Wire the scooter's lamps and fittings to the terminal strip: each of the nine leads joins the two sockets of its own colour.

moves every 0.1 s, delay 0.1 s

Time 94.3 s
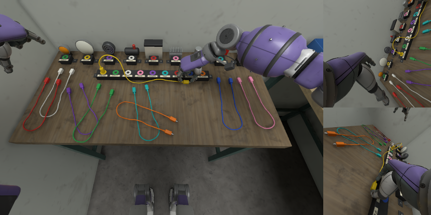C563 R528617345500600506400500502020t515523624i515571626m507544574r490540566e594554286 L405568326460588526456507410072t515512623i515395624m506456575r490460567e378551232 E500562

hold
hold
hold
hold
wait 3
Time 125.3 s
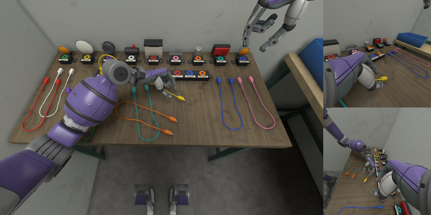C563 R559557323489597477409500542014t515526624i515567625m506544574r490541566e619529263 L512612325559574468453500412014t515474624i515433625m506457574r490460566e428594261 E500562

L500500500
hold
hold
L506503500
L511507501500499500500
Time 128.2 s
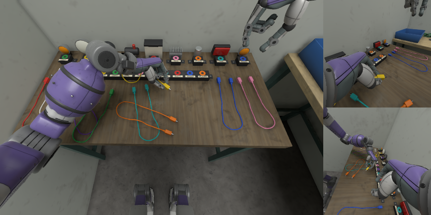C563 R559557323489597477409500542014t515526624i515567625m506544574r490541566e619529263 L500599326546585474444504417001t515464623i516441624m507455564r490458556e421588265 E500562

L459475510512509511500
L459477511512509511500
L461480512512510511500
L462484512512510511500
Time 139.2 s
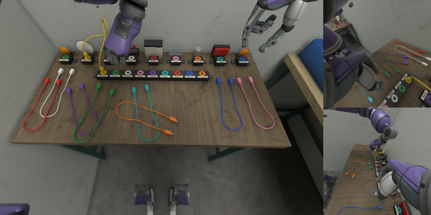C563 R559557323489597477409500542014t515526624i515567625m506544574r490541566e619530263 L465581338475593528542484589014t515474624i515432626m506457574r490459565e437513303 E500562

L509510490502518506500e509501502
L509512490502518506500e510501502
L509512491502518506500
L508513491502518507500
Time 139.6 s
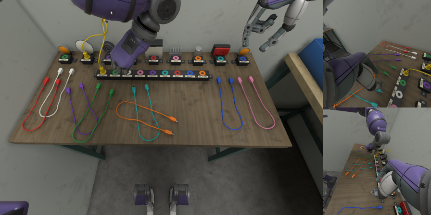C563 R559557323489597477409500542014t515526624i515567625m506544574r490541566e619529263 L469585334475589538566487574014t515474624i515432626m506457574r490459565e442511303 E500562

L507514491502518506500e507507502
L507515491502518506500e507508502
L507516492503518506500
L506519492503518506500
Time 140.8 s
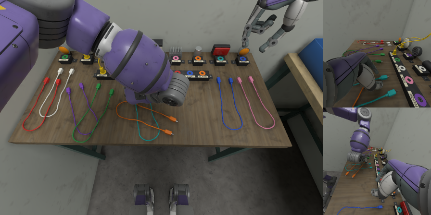C563 R559557323489597477409500542014t515526624i515567625m506544574r490541566e619529263 L477611326487580558598500521014t515474624i515432626m506457574r490459565e454528306 E500562

hold
hold
hold
L496505503503501500500
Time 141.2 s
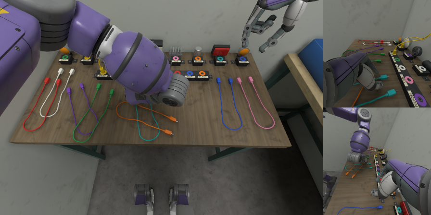C563 R559557323489597477409500542014t515526624i515567625m506544574r490541566e619530263 L477612326487580558598500521014t515474624i515432626m506457574r490459565e453529306 E500562

L492510505506502501500
L489513507506502501500e494514500
L489514508505501501500t500498500i500503500e489519499
L491515507t501496499i501506498e491518498
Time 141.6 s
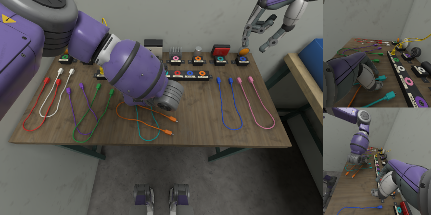C563 R559557323489597477409500542014t515526624i515567625m506544574r490541566e619529263 L473615329488576564598500519014t515474624i515432626m506457574r490459565e452532305 E500562

L495513505t500499500i500502499e494515498
L498509502t500496499i500506499e496510499
Lt501489497i502511497m500500497r500500498e498505499
Lt501483495i503518494r500500497
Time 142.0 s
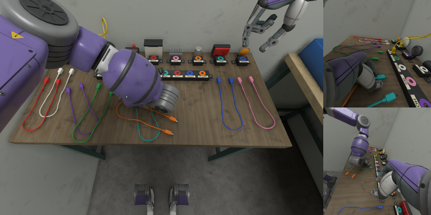C563 R559557323489597477409500542014t515526624i515567625m506544574r490541566e619529263 L471620331487575565598500519008t516470624i515438625m506457574r490459565e449538305 E500562

Lt501485495m500500497
L500500500t500492498i501508498m500500497r500500497
Lt500494499i501506499m500500497r500500497
Lt500497499i500503499m500500497
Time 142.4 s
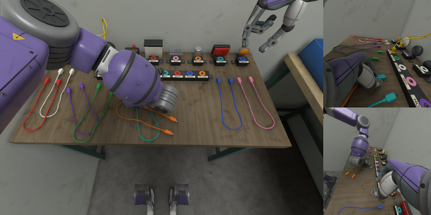C563 R559557323489597477409500542014t515526624i515567625m506544574r490541566e619530263 L471620331487575565598500519002t516466623i516442624m506456570r490459562e449539305 E500562

Lm500500497r500499497
Lt500495499i500506498m500500497
Lt500494499i501506499m500500497r500499497
Lm500500497
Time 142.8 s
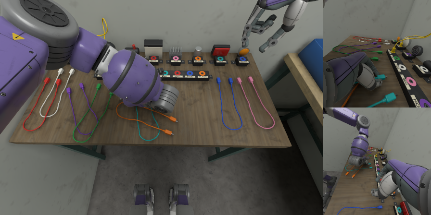C563 R559557323489597477409500542014t515526624i515567625m506544574r490541566e619530263 L471620331487575565598500519003t516467623i516442624m507456566r490458558e449539305 E500562

Lr500499498
L500499500t500494499i501507498m500499498
L503491500499498499500r500499499
L506482500498495497500
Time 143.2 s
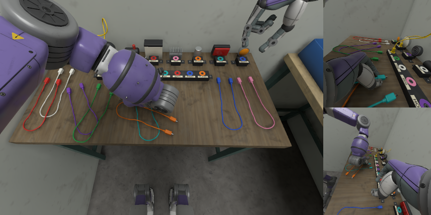C563 R559557323489597477409500542014t515526624i515567625m506544574r490541566e619530263 L471620331487575565598500519003t516467624i516442625m507456563r490457556e449539305 E500562

L510478499495491495500t501492498
L514479499493487493500
L516481499492485492500
L516483500492485491500
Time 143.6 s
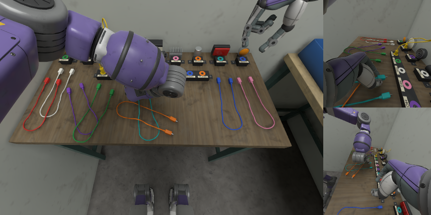C563 R559557323489597477409500542014t515526624i515567625m506544574r490541566e619530263 L476611330485581557594494534003t516467624i516442625m507455563r490457556e448534305 E500562

L516485500492485491500
L516487500492486491500t501491498i501508498
L516489500492486490500
L515489501492486490500t501493498
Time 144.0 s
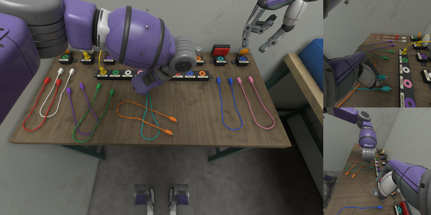C563 R559557323489597477409500542014t515526624i515567625m506544574r490541566e619530263 L483605329485589543583487555003t516466624i516441625m507455563r490457556e449533305 E500562

L514490501493486490500
L514491502493486490500t501492498i501509497
L514492502493485489500t501493498i501508497
L513493503494486489500t501492498i501509497
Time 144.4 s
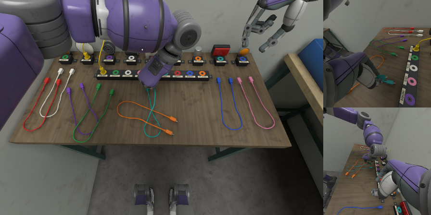C563 R559557323489597477409500542014t515526624i515567625m506544574r490541566e619530263 L490601329491595531567483573003t516466624i516442625m507455563r490457556e449533305 E500562

L511494503494487489500t501493498i501507498
L510495504494487489500
L510496504494486489500e496501500
L510496505494486488500i501508497
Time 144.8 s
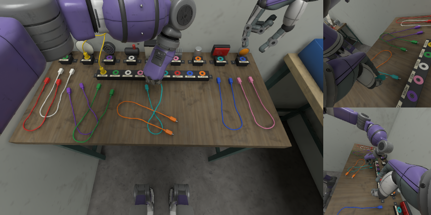C563 R559557323489597477409500542014t515526624i515567625m506544574r490541566e619529263 L495599330502598521547481586003t516466624i516441625m507455563r490457556e448535305 E500562

L509496505494487487500
L508497506495487487500
L506499506495487487500
L506499507496487487500
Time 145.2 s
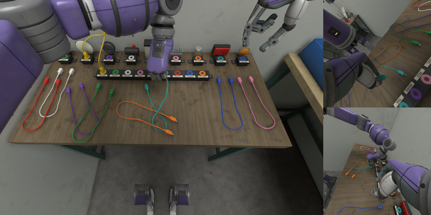C563 R559557323489597477409500542014t515526624i515567625m506544574r490541566e619529263 L499597332516598515525482595003t516466624i516442625m507455563r490457556e445536305 E500562

L505500507496487487500
L504500507497487487500
L504502508497487487500
L504502509497487486500
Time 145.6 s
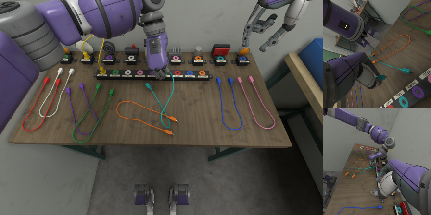C563 R559557323489597477409500542014t515526624i515567625m506544574r490541566e619529263 L502597335532594514503484599003t516466624i516442625m507455563r490457556e440540303 E500562

L503503509498487486500
L502503510499487486500e484510494
L501505511499487486500
L500505512499488486500t502492498
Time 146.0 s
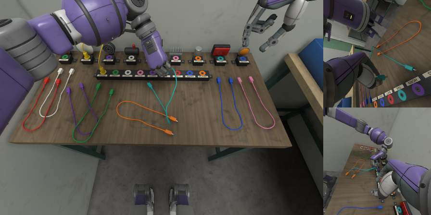C563 R559557323489597477409500542014t515526624i515567625m506544574r490541566e619530263 L504598340547586519481489598003t516466624i516442625m507455563r490457556e434546301 E500562

L500507513500488486500
L499508514501487486500
L499510515501487486500
L498511517501488487500t501491497i501508497
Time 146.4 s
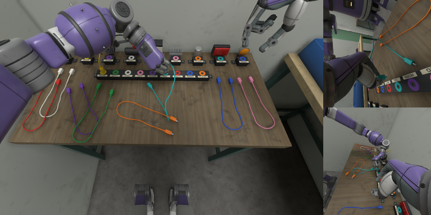C563 R559557323489597477409500542014t515526624i515567625m506544574r490541566e619529263 L504601346559575529461495592003t516466624i516442625m507455563r490457556e429552297 E500562

L498512519501491490500t501492498i501507498
L498512518501495494500
L500508511t501493498
hold
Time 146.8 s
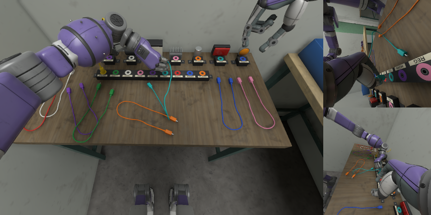C563 R559557323489597477409500542014t515526624i515567625m506544574r490541566e619529263 L503605354565567536451500587003t516466624i516441625m507455563r490457556e430558295 E500562

L500500500
hold
hold
hold
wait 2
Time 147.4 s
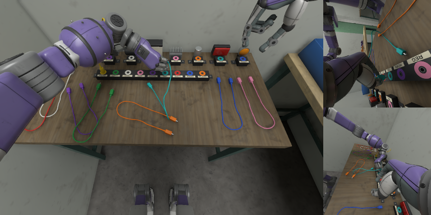C563 R559557323489597477409500542014t515526624i515567625m506544574r490541566e619529263 L503606354565567537451499587003t516466624i516441625m507455563r490457556e431559296 E500562

L500503501496500501500
L500506502494500501500
L501507501495500501500
L500506500
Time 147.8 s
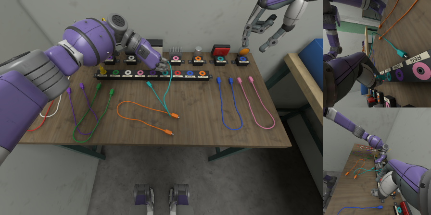C563 R559557323489597477409500542014t515526624i515567625m506544574r490541566e619529263 L503607354564569533451504587003t516466624i516441625m507455563r490457556e434558297 E500562

L500505501497500501500
L500505501495500501500
hold
Lt502491497i502510496
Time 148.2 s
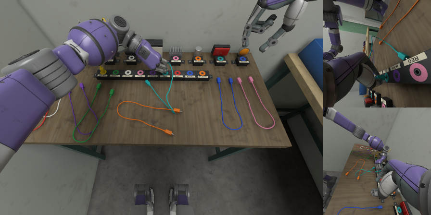C563 R559557323489597477409500542014t515526624i515567625m506544574r490541566e619529263 L503609354563572529451508587003t515466624i516441625m507455563r490457556e438558298 E500562

L499502500499500500500t502489497i502512496
Lt502487496i502514495
Lt503485495i503515494
Lt503483494i503517493
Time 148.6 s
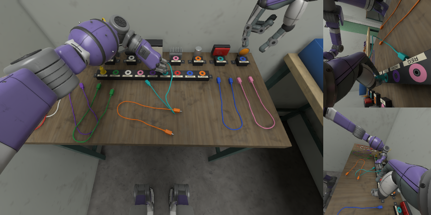C563 R559557323489597477409500542014t515526624i515567625m506544574r490541566e619530263 L503609354563572528451509587002t515466624i516442625m507455563r490457556e439558298 E500562

Li503518493
Lt503483494
Lt504479492i504521491
L500503501t505470486i506529485
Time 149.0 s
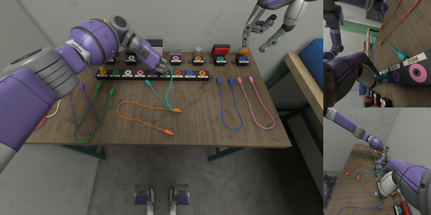C563 R559557323489597477409500542014t515526624i515567625m506544574r490541566e619529263 L503609354563572528451509587002t515465624i516442625m507455563r490457556e439558298 E500562

L500505501498500500500t505469485i506530483
L500506501497500501500t506469485i507532483
L500507501497500501500
L499509502497499501500
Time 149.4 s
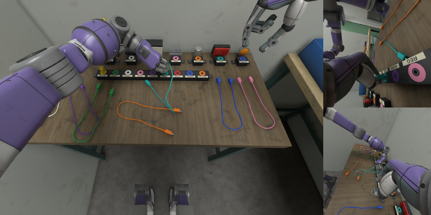C562 R559557323489597477409500542014t515526624i515567625m506544574r490541566e619530264 L503610355563573527451511587001t515464623i516442625m507455563r490457556e442558299 E500562

L499510502
L499509503498500501500
L498510503497500501500
L499510503
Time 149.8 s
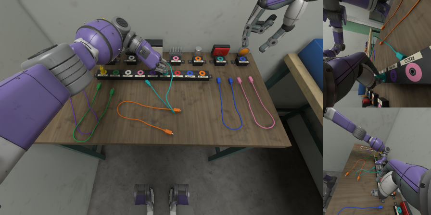C562 R559557323489597477409500542014t515526624i515567625m506544574r490541566e619530264 L503611356564573524451514586000t514463623i516441625m507455563r490457556e448557300 E500562

L499510502t505471486
hold
hold
hold
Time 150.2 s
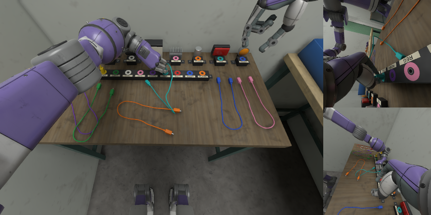C562 R559557323489597477409500542014t515526624i515567625m506544574r490541566e619530264 L503612356564573523451516586000t513461622i515439626m507455563r490457556e453555301 E500562

R493505498499497500500 L500504501
R484510494499494500500 L500500500t505479491i505528488
R478513491499489501500 L500500500t501492497i501510497
R476514490499484501500 L499499500t499500500i500499500
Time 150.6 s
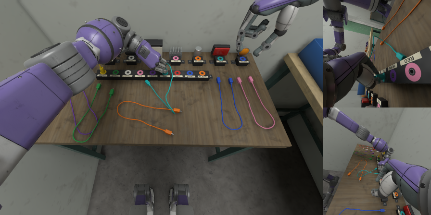C563 R555559321491597475407500536014t515526624i515567625m506544574r490541566e618530265 L503611355563574523451515586000t513462622i516439626m507455563r490457556e449556300 E500562

R476515489498481501500 L497488500t499500500i499498500
R476515489498482500500 L495474498t500501500i500499500e470492499
R476516488498482500500 L491460495499499501500t500501499i500499499
R476516487498481500500 L486453490498498502500t501508501i500495500m500501504r500502504
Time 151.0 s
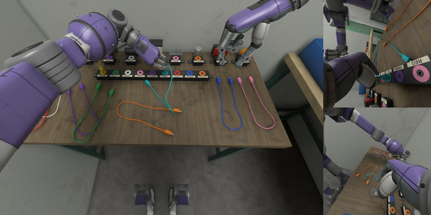C563 R544566316497596471401500510014t515526624i515567625m506544574r490541566e614534271 L501604355562575523450515586002t512463622i515437626m507455563r490457556e441555300 E500562

R476516488498481500500 L483450487495495504500t502509502i500495500r500501505
R476516488498481500500 L480453484492491506500t502508502i500497500m500501508r500501505e457479491
R476517488498481500500 L479459483490489508500r500501506
R477517489498482500500e479506520 L478468483489488509500r500501505
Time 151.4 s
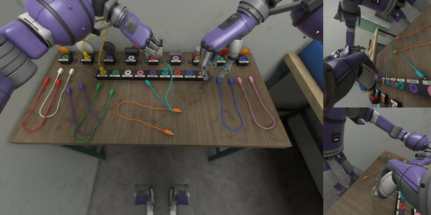C563 R535573310506595469402500482014t515526624i515567625m506544574r490541566e606538280 L493584349554581523441517579012t514472624i515432626m507457569r490458561e423547297 E500562

R477517489498482499500 L479475485489487509500m500500502r500501504
R477517488499482499500 L480481486489487508500t501501500m500500502
R477518488499481499500 L480484487489487508500m500500502
R477519488498481499500 L480487488490486508500t500501500m499500502
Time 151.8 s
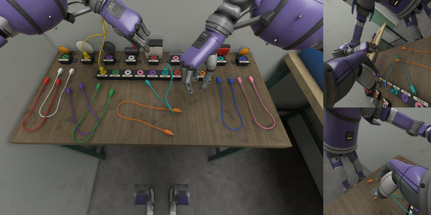C563 R525580305515594470410500455014t515526624i515567625m506544574r490541566e597541288 L484573342538591518424519563014t515473624i515432626m507457572r490460566e410540292 E500562

R477519488498482499500 L481490489490486507500
R478520488499482499500 L481491490490486507500e484487489
R478521487499481499500 L481492491489486507500e485488488
R479521488499482499500 L481494491489486506500e487490489
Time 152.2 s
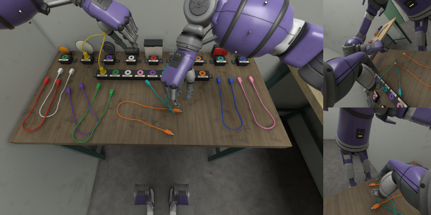C563 R516589300525593473426500432014t515526624i515567625m506544574r490541566e584546295 L475569337524596511411518542014t515474624i515432626m506457574r490460566e402535287 E500562

R478524488499482499500 L481495492489485506500
R479526488499481498500 L481496493489485506500
R481529487499481498500 L481496493489486505500
R483531488499483499500 L481496493490486504500
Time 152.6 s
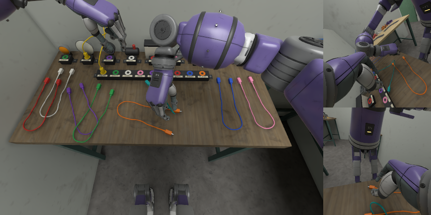C563 R507599295534592480448500414014t515526624i515567625m506544574r490541566e569552299 L466568333515599499403515519014t515474624i515432626m506457574r490460566e397531282 E500562

R489530491500489500500e478512500 L482497494490485504500
R494528494500494500500e487509499 L481498494489485504500
R498518497e495506499 L481498495488485503500
Re499503499 L482497495489485503500
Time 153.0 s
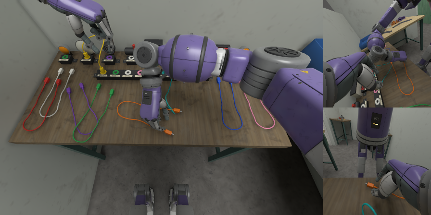C563 R503611292538591484461500408014t515526624i515567625m506544574r490541566e559557299 L458566330511598486401510495014t515474624i515432626m506457574r490460566e392529277 E500562

L481497495489484502500
L481497495489485501500
L480496495489485501500
L481495495490485501500
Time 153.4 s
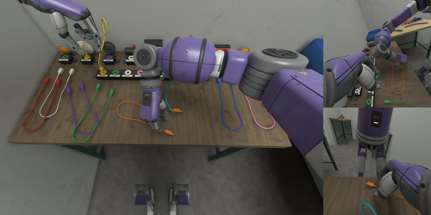C563 R503612292537591484461500408014t515526624i515567625m506544574r490541566e558558299 L450565327513595473404505471014t515474624i515432626m506457574r490460566e388528272 E500562

L484494495491488500500
L488494496493491500500
L493496498496495500500
hold
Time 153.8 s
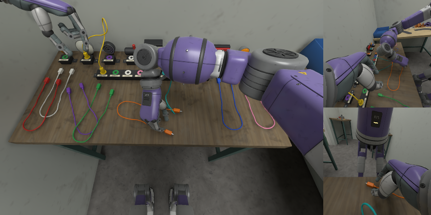C563 R503612292537591484461500408014t515526624i515567625m506544574r490541566e559558299 L444562325518592464411500455014t515474624i515432626m506457574r490460566e385527267 E500562

hold
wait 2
R501505496
R503510491
R504513490
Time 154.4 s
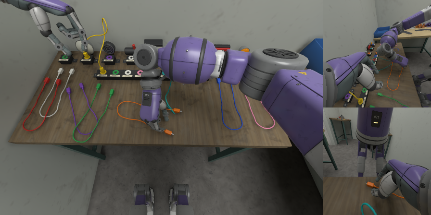C563 R503613291537591484461500408014t515526624i515567625m506544574r490541566e559558299 L444562325518591464411500455014t515474624i515432626m506457574r490460566e385527266 E500562

R503513492t500502500i500498500
R502512495t500503500i500497500
R502510497t501509498i501491498m500500498r500500498
R501506499t500501500i500498500m499500500r500499500
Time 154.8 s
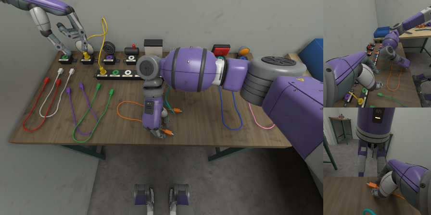C563 R504618288537591484461500408012t515528624i515565625m506544574r490541566e560561297 L444562325518591464411500455014t515474624i515432626m506457574r490460566e385527267 E500562

Ri499502501m500500501
Ri499504501m500500501r500500501
Rt499499501i500499500
Rt499503501i500495500
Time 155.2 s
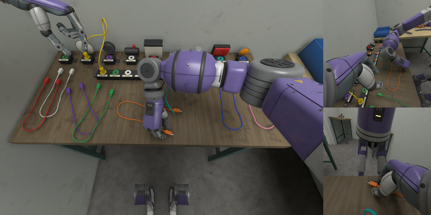C563 R505620287537591484461500408009t515530624i515563625m506543574r490540566e560562297 L444562325518591464411500455014t515474624i515432626m506457574r490460566e385527267 E500562

Rt499504500
Rt499505500i500495500
Rt500506500i501495500
Rt500504499i501496499
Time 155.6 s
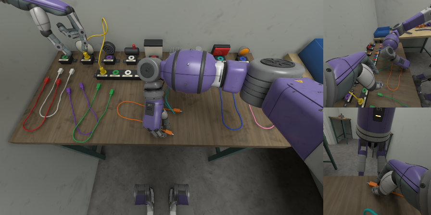C563 R504619287537591484461500408004t516532625i516559626m506544574r490540566e560562297 L444562325518591464411500455014t515474624i515432626m506457574r490460566e385527267 E500562

Rt500511496i502489496m500500498r500500498
Rt501518493i503483492m500500497r500500497
Rt501521492i503481492m500500497r500500497
Rt501514495i502488495m500500497r500500497
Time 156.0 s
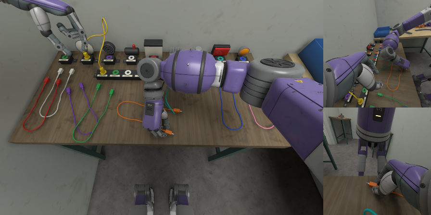C563 R504619287537591484461500408002t516533624i516556625m506544572r490540564e560562297 L444562325518591464411500455014t515474624i515432626m506457574r490460566e385527267 E500562

Rt500509498i501493498m500500497r500500497
Rm500500497r500500497
Rm500500497r500500497
Rt501511497i502489496m500500497r500501497
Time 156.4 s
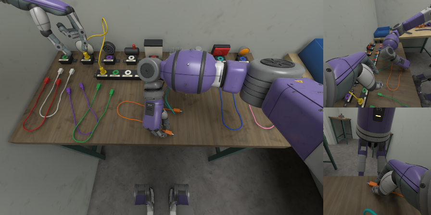C563 R505619287537591484461500408003t516533624i516558626m506544569r490540560e560562297 L444562325518591464411500455014t515474624i515432626m506457574r490460566e385527267 E500562

Rt501513496i502487495m500500497r500501497
R500498500t501515495i503484494m500500497
R499487501t501518494i503483493m500500497r500501498
R496472503t501516494i502485494
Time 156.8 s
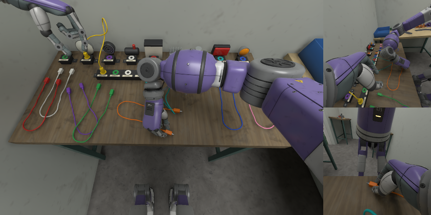C563 R504619287537591484461500408002t515533624i516557625m506544565r490541557e560562297 L444562325518591464411500455014t515474624i515432626m506457574r490460566e385527266 E500562

R490461507500500501500t501509497i501491497m500501498r500501499
R483454511499500502500t501508497i501492497r500501500e489477511
R478452514498501505500e486476511 Le499496499
R476453516497501508500e485477509
